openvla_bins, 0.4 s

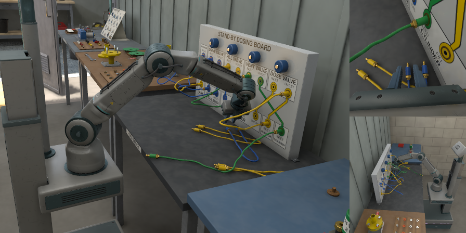R 237 14 1461, -14 52 84, 99 -1 17, 25. Base. Camera 604, 4 -93 -37

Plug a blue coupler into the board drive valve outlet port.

126 145 130 126 129 129 57 128 128 128
